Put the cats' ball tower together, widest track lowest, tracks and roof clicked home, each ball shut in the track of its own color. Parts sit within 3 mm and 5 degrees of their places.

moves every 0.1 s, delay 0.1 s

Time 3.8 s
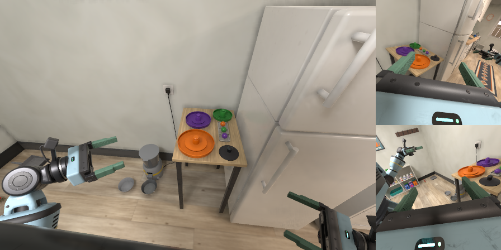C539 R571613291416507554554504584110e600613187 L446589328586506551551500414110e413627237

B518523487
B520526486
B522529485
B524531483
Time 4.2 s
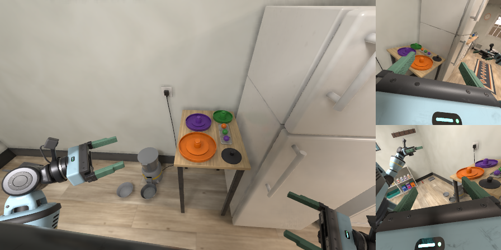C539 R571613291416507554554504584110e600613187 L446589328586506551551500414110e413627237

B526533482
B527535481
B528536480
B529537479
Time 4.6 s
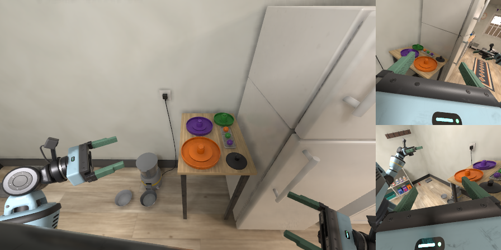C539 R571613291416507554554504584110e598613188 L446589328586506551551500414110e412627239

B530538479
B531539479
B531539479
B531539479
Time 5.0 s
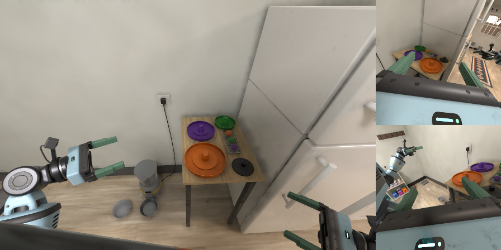C539 R571613291416507554554504584110e600613187 L446589328586506551551500414110e413627237

B530538479
B530537479
B529536479
B528536480
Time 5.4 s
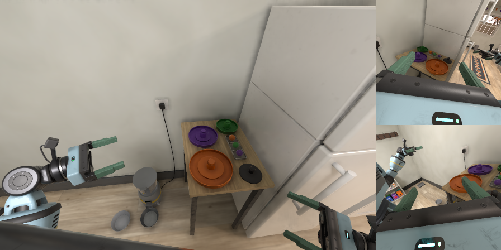C539 R571613291416507554554504584110e600613187 L446589328586506551551500414110e413627237

B526534482
B525532483
B523529484
B521527485
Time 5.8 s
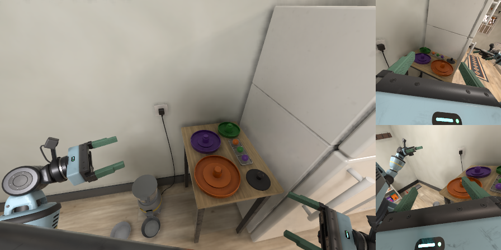C539 R571613291416507554554504584110e600613187 L446589328586506551551500414110e414627237

B519524487
B517522488
B514518490
B511515492
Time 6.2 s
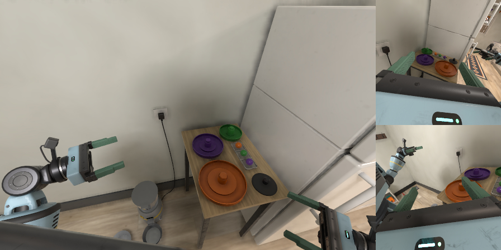C539 R571613291416507554554504584110e600613187 L446589328586506551551500414110e414627237

B509512494
B506509495
B504505497
hold
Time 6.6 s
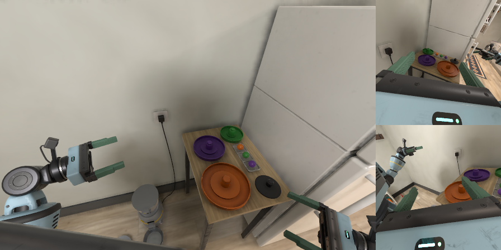C539 R571613291416507554554504584110e600613187 L446589328586506551551500414110e414627237

hold
hold
hold
hold
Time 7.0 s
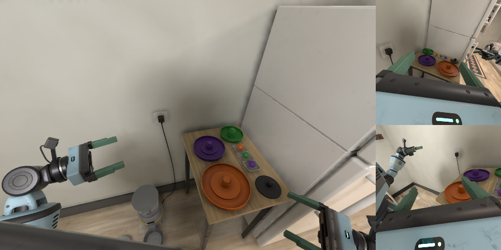C539 R571613291416507554554504584110e600613187 L446589328586506551551500414110e413627237

hold
hold
hold
R500504500499500500500 L500505500499500500500e494500497
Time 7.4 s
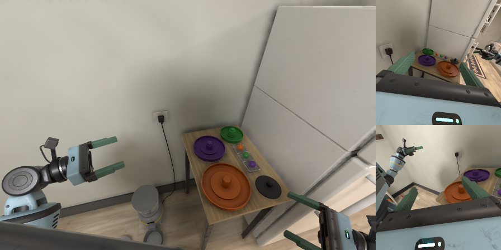C539 R571613291416507554554504584110e600613187 L446589328586506551551500414110e413627237

R500511499e505499498 L500512501e486502492
R500519499498500500500e507501497 L500520500498500500500e481506490
R500523499e505506498 L500524500e481510490
R500526499e503511499 L500526500500500500500e483512490
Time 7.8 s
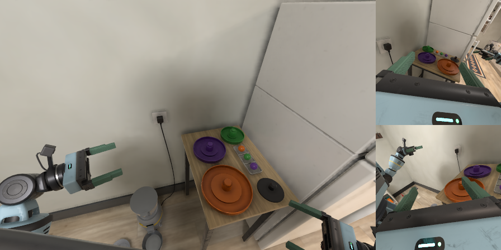C539 R570616284416509553554506584110e601609180 L446592322586508551551498414110e408624227

R500525500e502513500 L500524500e485513492
R500522500e503514500 L500521500e487514494
R500519500e503514500 L500519500e489515497
R500519500e503515500 L500518500e490515497
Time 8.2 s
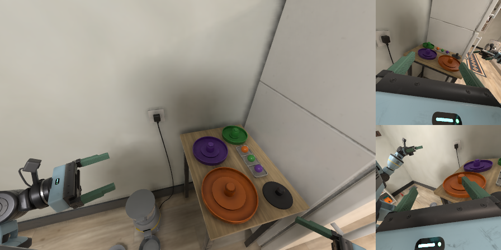C539 R569615274416509553554506584110e601603169 L444592311586508551551498414110e400618214

R500519501e502516500 L500518499501500500500e490515497
R500519501e502517500 L500518500e490515498
R500520501e502517500 L500519500e490515498
R500518500501500501500e502517500 L500518500501500500500e491515498
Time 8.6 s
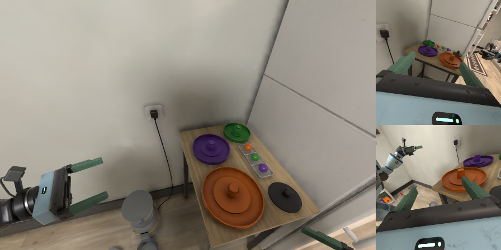C539 R569613267416509554554506584110e601599163 L444589305586508551551498414110e395614206

R500519500e502517500 L500519500e491514498
R500520501501500500500e502516500 L500519500e490513498
R500519501e503516501 L500518500501500499500e490512498
R500516501e503515500 L500515500e489511499
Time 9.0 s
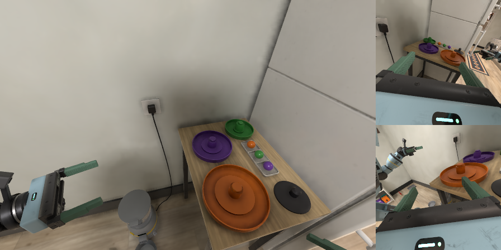C539 R568610263416508554554505584110e602596158 L443586300586507551551499414110e390609201

R500511501501500500500e504513500 L500511500501500500500e488509500
R500505500e503507500 Le489502500
Re501501500
hold
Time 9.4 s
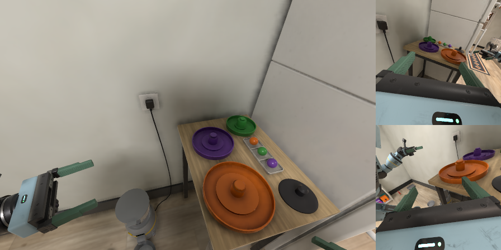C539 R568607261416507554554504584110e603594156 L443583298586506551551500414110e385605198

L500502501
hold
R500501501500500500497
R500500507499501499500
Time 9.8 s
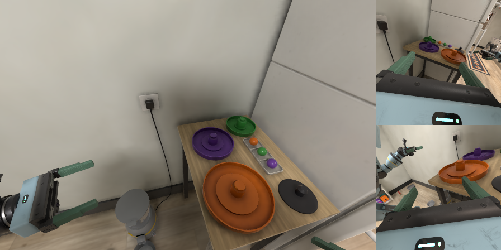C539 R568607261416507554554504584108e603594156 L443583298586506551551500414110e385605198

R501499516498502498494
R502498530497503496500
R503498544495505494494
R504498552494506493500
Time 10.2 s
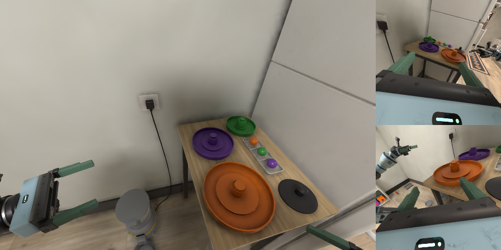C539 R568607271418513556557504582095e608595162 L443583298586506551551500414110e385605199

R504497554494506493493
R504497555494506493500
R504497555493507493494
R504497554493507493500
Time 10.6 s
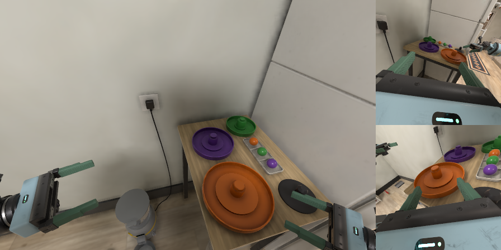C539 R570606294425526561564505577082e624592182 L443583298586506551551500414110e385605198

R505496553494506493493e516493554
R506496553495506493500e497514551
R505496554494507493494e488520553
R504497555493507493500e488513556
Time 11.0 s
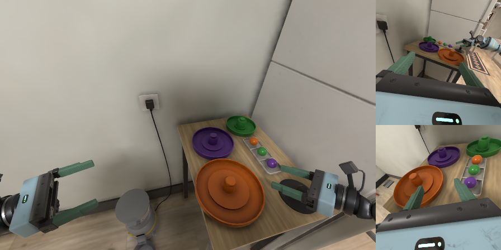C539 R572604320435540565572505569069e629592211 L443583298586506551551500414110e385605199

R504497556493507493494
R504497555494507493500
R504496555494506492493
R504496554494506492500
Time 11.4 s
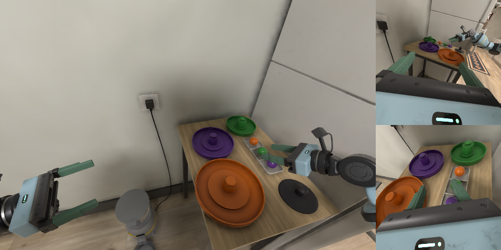C539 R573602341444550566578504563057e625594229 L443583298586506551551500414110e385605198

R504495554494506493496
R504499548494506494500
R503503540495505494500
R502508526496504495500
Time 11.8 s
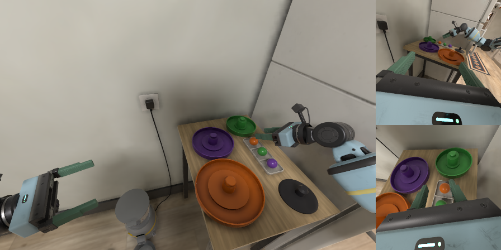C539 R575601362455561565583501556052e616590252 L443583298586506551551500414110e385605198

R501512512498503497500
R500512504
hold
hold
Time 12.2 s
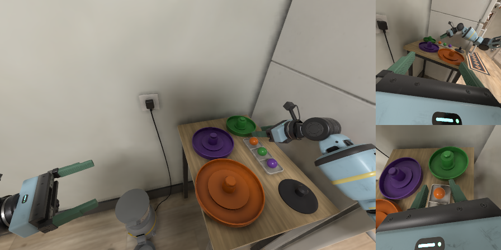C539 R575605367459564565584500554052e611589258 L443583298586506551551500414110e385605198

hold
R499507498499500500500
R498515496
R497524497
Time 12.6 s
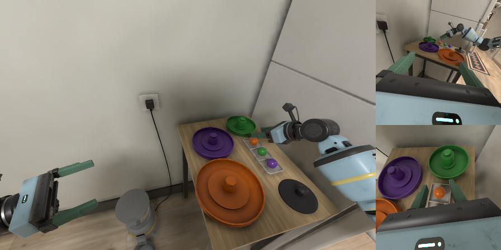C539 R575607367459565565585500553052e611589258 L443583298586506551551500414110e385605198

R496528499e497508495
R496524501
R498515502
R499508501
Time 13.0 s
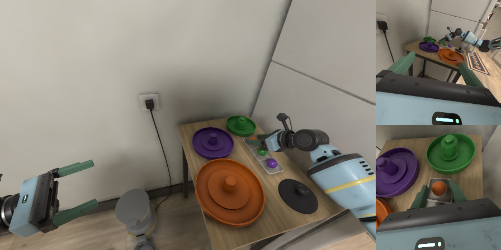C539 R573617367459564565584500554052e610593256 L443583298586506551551500414110e385605198

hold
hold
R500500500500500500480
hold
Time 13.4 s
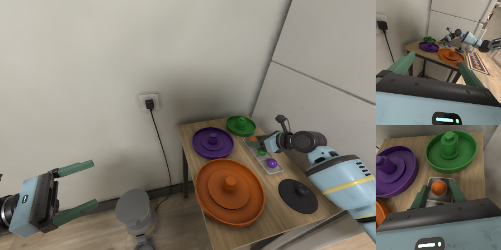C539 R573618367459564564584500554051e609593256 L443583298586506551551500414110e385605198

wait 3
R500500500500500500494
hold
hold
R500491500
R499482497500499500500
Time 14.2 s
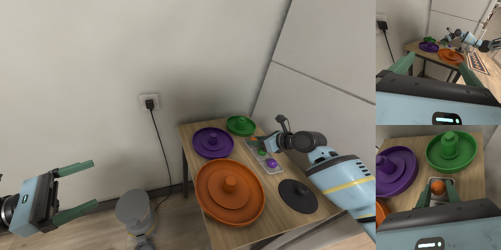C539 R573618367459565564584500554036e609593256 L443583298586506551551500414110e385605198

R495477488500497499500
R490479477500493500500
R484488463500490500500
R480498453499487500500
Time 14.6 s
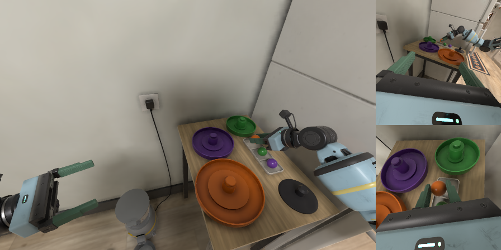C539 R571609360455564562581500559036e612592254 L443583298586506551551500414110e385605198

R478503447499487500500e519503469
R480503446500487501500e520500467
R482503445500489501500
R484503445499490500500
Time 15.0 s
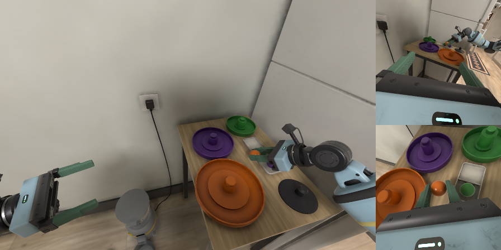C539 R562610337445565553569500573036e620593241 L443583298586506551551500414110e385605198

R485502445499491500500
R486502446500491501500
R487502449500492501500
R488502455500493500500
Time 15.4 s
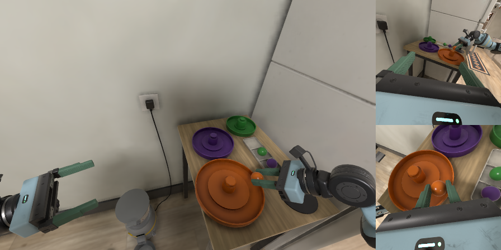C539 R556611314439565545559500581036e628592226 L443583298586506551551500414110e385605198

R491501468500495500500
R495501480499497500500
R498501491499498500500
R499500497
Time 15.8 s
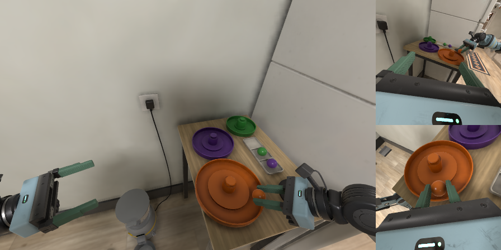C539 R553611302436565541554500584036e632588217 L443583298586506551551500414110e385605198

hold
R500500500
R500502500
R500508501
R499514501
